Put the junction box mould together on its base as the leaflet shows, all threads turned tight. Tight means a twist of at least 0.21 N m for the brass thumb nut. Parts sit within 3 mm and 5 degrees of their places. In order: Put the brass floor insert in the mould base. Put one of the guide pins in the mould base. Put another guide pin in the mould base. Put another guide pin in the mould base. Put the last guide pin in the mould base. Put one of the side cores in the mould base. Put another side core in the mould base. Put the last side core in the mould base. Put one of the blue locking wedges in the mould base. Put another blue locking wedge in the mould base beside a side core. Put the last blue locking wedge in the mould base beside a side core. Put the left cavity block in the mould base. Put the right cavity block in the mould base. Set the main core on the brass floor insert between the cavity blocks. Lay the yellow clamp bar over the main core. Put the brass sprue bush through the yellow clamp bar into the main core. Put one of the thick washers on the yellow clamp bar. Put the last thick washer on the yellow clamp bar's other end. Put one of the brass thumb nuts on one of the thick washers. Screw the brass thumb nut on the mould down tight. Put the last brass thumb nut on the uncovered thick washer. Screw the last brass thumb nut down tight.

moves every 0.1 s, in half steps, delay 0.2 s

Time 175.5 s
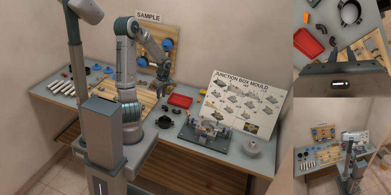C536 R527726568498600498423497436029e481605529

R394508574499444502500
R395508572499444502500e458520525
R395508572499444502500e457522527
R395510572499444502500e458524528
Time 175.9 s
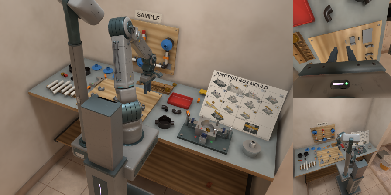C536 R506727583499600496454495411029e473608533

R397508573499444502500e462528530
R396508575499442502500
R394508574499442502503
R395510572499444502500
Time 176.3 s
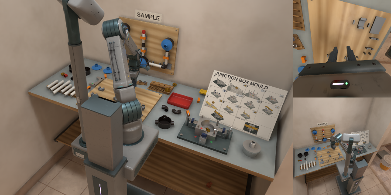C536 R488729596500600495487495401029e467612538

R397510573500444500500
R397508573500444500500
R395508572498444499500
R395508572498444499500
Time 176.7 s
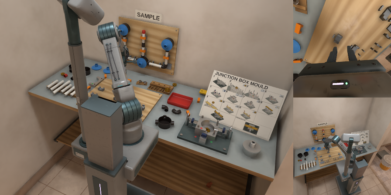C536 R465730613502600494531494405032e458622547

R397510573500444500500
R397510573499444502500
R397510573499444502500
R403514569500448500500
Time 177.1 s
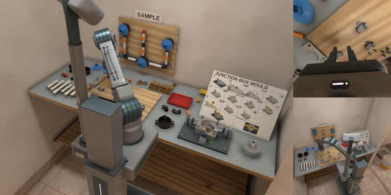C536 R444732628505600495565492424032e451634557

R412518562500454500500
R437526544500466500500
R467530525500480500500
R488522510502492501500
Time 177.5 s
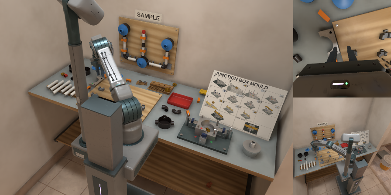C536 R425735642507600495587491451032e446652566

hold
R499500502
hold
R500500500500500500500
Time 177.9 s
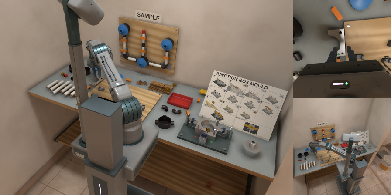C536 R423739644508600496590492457032e446655567

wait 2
R503512499
R505526498
R506544497
R506552497
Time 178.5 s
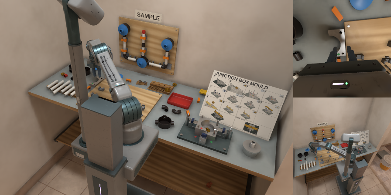C536 R423740644508600497590492457032e446656567

R506548497
R505534498
R503516499
hold
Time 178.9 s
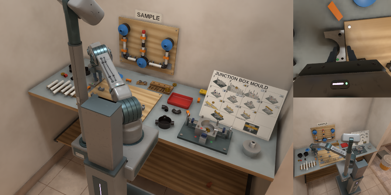C536 R424750644508600496590492457032e445659568

hold
R500500500500502500477
hold
R500500500500500500500
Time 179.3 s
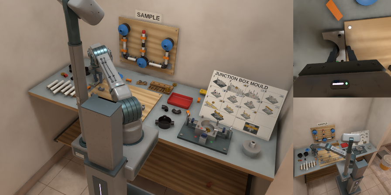C536 R424751644507600496590492456030e445660568

hold
hold
hold
R500482500
R500460500
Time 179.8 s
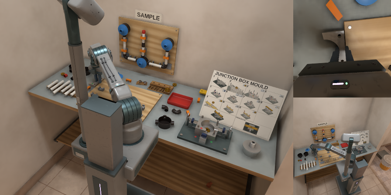C536 R424751644507600497589492456019e445659568

R499430502
R503412499e500458482
R521406486
R546416468
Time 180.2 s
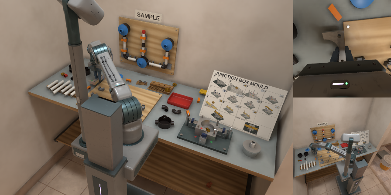C536 R424739644508600496590492456018e446654566

R577444447
R599470434502500501500
R609488428
R610490426499500502500
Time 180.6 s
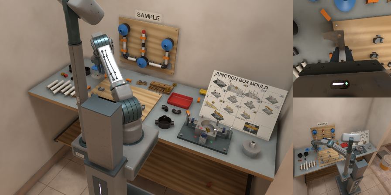C536 R437728634507600497590492456018e451635557

R610490426
R610490426499500502500
R610490426
R610490426
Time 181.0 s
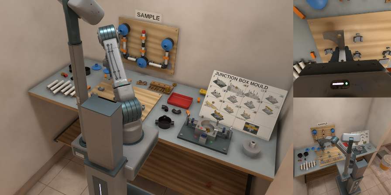C536 R459727619506600497590493456018e462620548

R610490426500500500500
R610490426
R610490426499500502500
R609492428499500502500
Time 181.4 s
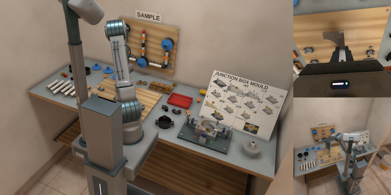C536 R481725604506600498590494457018e473610538

R609492428
R608492425
R608490425502500501500
R608490425
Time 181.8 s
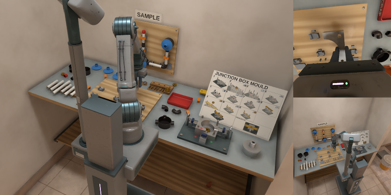C536 R502724589505600498590495457018e483604529

R610490426e534488464
R609492428499500502500
R606492429
R610492426
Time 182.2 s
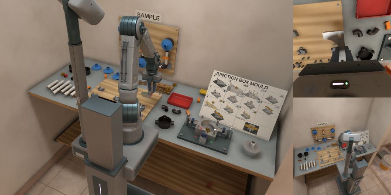C536 R524722574504600499590496457018e491601522

R610490426500500500500
R607490427
R607492427
R610492426502500501500
